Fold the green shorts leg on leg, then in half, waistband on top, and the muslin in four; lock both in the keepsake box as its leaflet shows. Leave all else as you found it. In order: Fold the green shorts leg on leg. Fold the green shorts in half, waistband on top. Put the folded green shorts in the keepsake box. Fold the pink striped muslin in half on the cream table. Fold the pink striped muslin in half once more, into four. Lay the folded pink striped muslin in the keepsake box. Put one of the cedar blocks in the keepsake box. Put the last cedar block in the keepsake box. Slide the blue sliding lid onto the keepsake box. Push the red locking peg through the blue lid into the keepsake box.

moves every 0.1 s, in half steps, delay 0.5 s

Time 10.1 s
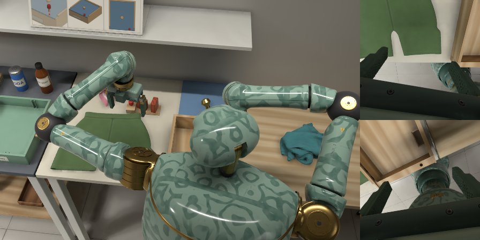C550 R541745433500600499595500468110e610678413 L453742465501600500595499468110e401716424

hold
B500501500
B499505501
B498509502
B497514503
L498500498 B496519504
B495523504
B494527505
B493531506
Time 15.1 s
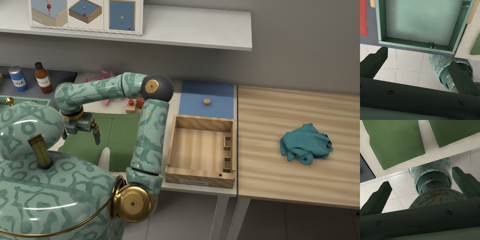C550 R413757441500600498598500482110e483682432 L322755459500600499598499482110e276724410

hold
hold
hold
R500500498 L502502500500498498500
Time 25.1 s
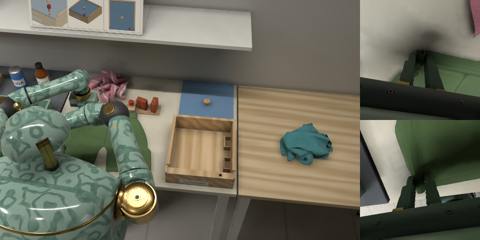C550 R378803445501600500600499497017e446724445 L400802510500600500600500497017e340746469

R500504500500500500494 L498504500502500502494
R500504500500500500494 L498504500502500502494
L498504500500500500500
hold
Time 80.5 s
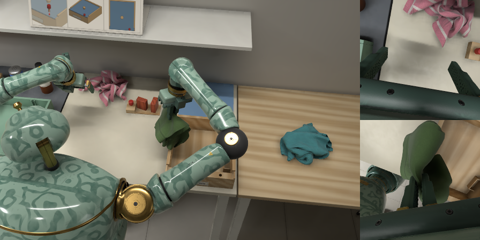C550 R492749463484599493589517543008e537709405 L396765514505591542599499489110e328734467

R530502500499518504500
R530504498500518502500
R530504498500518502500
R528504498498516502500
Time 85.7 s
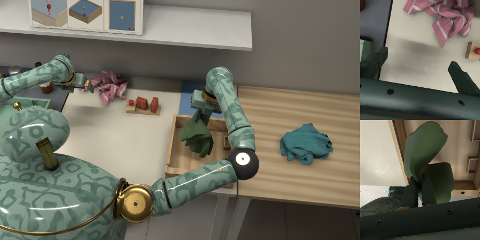C550 R516752463474597501597526498008e544716392 L396765514505591542599499489110e328734467

hold
hold
hold
hold
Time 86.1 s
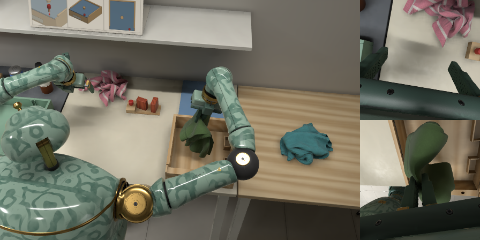C550 R516752463474597501597526498008e544716392 L396765514505591542599499489110e328734467

hold
hold
hold
hold
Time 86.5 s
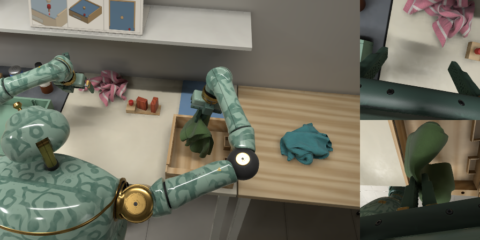C550 R516752463474597501597526498008e544716392 L396765514505591542599499489110e328734467

hold
hold
hold
R486498502500502502500
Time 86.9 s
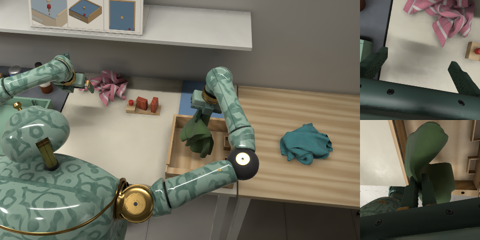C550 R516752463474597501597526498008e544716392 L396765514505591542599499489110e328734467

R472498504501502504500
R464498503501500506500
R462498503501500506500
R460498503499502506500
R460496503499502506500
R460496503501502506500
R460498503501502508500
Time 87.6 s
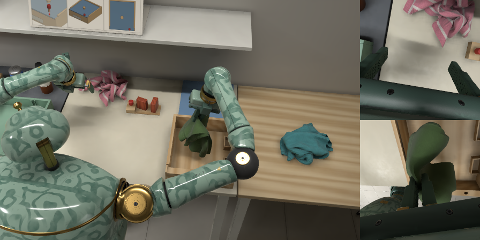C550 R513752463473596501596527497008e543715393 L396765514505591542599499489110e328734467

R458498504501502508500
R456498504501500508500
R456498504501502508500
R454498504501502508500
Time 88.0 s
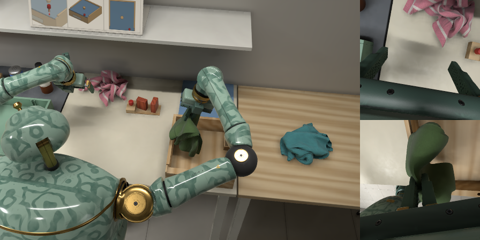C550 R505752464469595501595531497008e543715395 L395765514505591542599499489110e328734467

R454498504501502508500
R454498504501502508500
R452500504501502508500
R450504505499500510500
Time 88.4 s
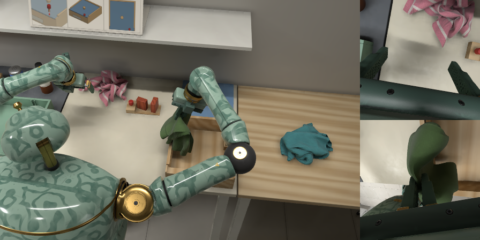C550 R496752465464593502593536496008e542715397 L396765514505591542599499489110e328734467

R446512507500500512500
R450522507502500512500
R468530502502500512500
R490534499501500510500
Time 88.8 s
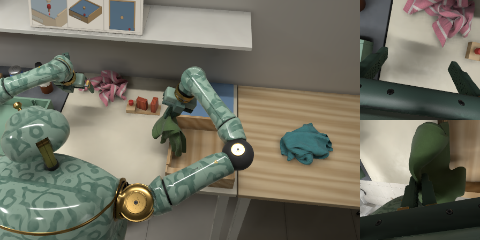C550 R486752466459591503591541495008e541715400 L395765514505591542599499489110e328734467

R512536496501500508500
R528540496501500506500
R537534493
R539526493500502502500e511508476
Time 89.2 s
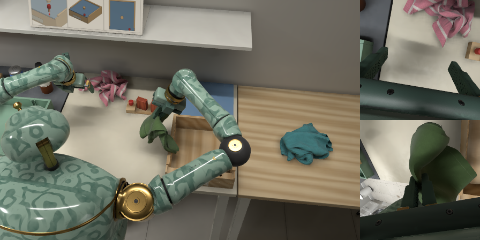C550 R476755467453588502588547495008e539716404 L395765514505591542599499489110e328734467

R544518494e511506474
R548514494
R549514491
R551514491
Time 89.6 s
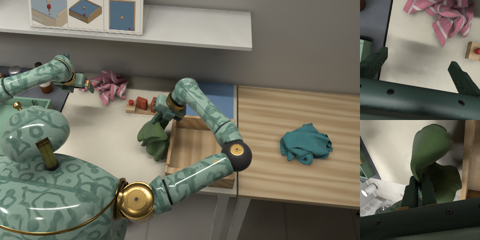C550 R477763467447585503585553495008e541722402 L395765514505591542599499489110e328734467

R550514493
R548516494
R543518492
R543516492
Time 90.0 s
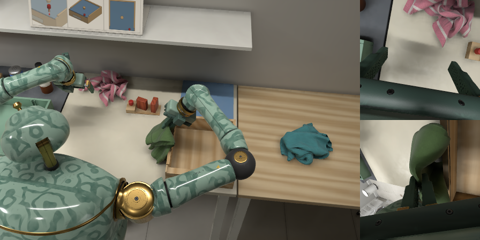C550 R486768466447584503584553495008e544724397 L395765514505591542599499489110e328734467

R542516495
R542518495
R540518495
R537518493500500498500
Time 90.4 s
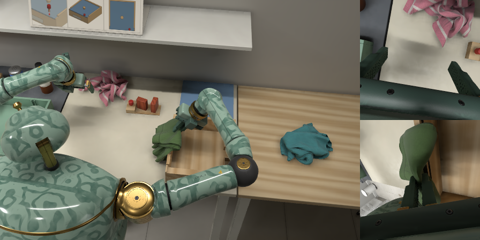C550 R497771465447584503584554495008e545727393 L395765514505591542599499489110e328734467

R537518493
R536518495
R532518496499500496500
R529518494
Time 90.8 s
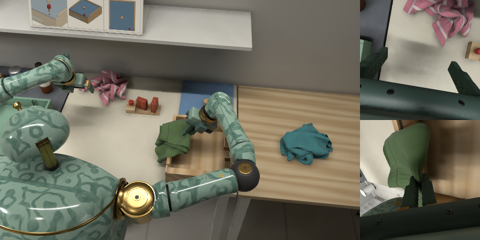C550 R506775464446584503584554495008e546729390 L395765514505591542599499489110e328734467

R527518494
R528518496500500498500
R526518497499500496500
R524516497
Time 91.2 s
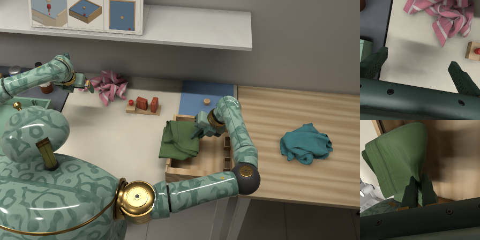C550 R513779463447585503585553495008e547730388 L395765514505591542599499489110e328734467

R514508496
R504502497
hold
hold
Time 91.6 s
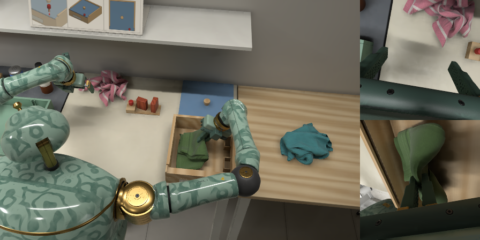C550 R520784462449586503586551495008e547731388 L396765514505591542599499489110e328734467

hold
hold
R506510499501500496500
R514522498501500490500
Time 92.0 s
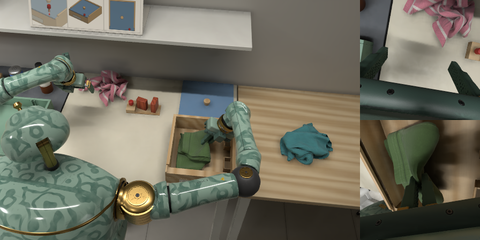C550 R523786462450586503586550495008e547732388 L396765514505591542599499489110e328734467

R518530496498500484500
R516530496498500482500
R514526498500500482500e500496500
R510522499499500480500e500496500
R508518499499500480500e500498500
R508516497498500482500e499494504
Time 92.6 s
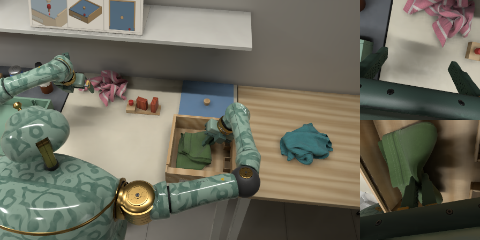C550 R525789462454589503589546495008e547733388 L396765514505591542599499489110e328734467

R506510497498500484500e499496504
R504506499500500486500
hold
hold
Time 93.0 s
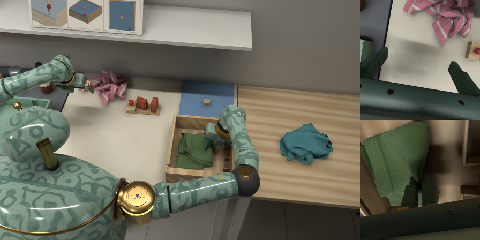C550 R527795461467594502594533495008e547732388 L396765514505591542599499489110e328735467

hold
hold
hold
hold
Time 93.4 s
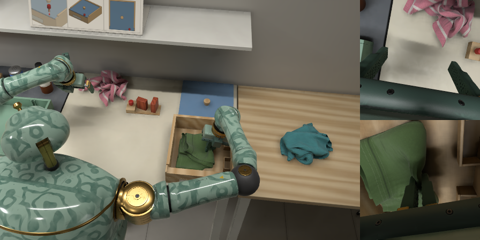C550 R528797461477597502597523494008e547732389 L395765514505591542599499489110e328734467

R502498498500500498510
R504498497499500496515
R506498497499500496500
R508498497499500496512
R508498499499500496500
R508498499499500496510
R506498499499500496500
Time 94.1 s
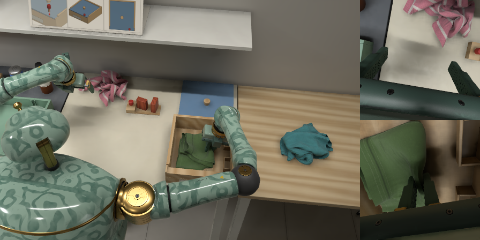C550 R529797461478597501597522494023e547732389 L396765514505591542599499489110e328734467

R504496497
R502498498
hold
hold
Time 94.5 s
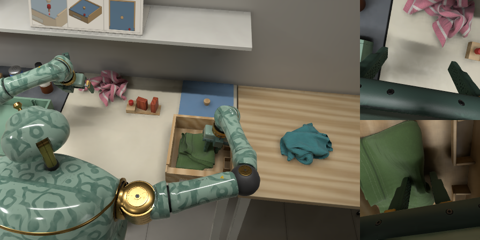C550 R530797461480598501598520494044e547732389 L396765514505591542599499489110e328734467

hold
R510478497501500494505
R520458495501500490511
R513440494499500490500
R501434496499500490505
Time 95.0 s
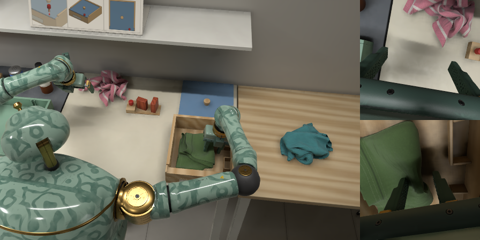C550 R531797461482598501598518494045e547732389 L396765514505591542599499489110e328734467

R492430497499500490500
R487430496499502490506
R478436489499502492500
R467440482499504494505
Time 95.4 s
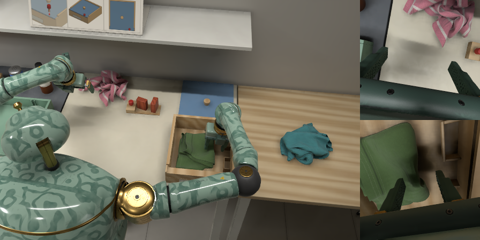C550 R534791460486599501599514494056e547730388 L396765514505591542599499489110e328734467

R458446471499504496500
R449452464499504496504
R444460459499504496500
R440466457497502496504
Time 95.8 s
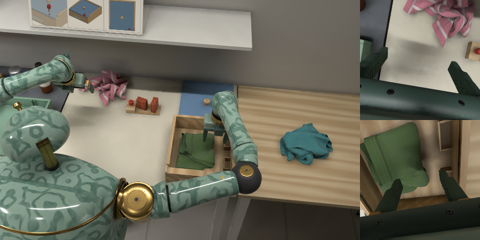C550 R532777460493600501600507494067e547726387 L395765514505591542599499489110e328734467

R440474457498502498500
R447482463498502498500e497480492
R466490474e499488494
Re500496498
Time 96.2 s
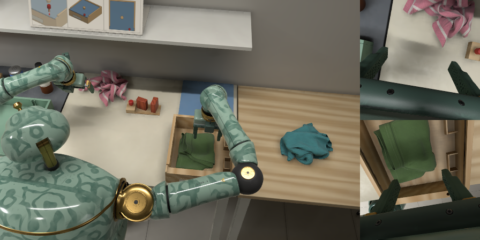C550 R523766453497600501600503491076e547723385 L396765514505591542599499489110e328734467

hold
R500500500500500500500
hold
L500502500500500500491
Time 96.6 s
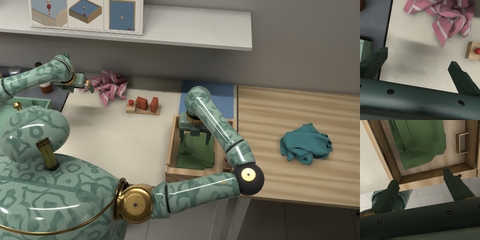C550 R512761445500600500599500489080e547720383 L395765514505591542599499489110e328734467

L505514509498500502500
L513528521496500503489
L518536528494500501500
L519542534494500501487
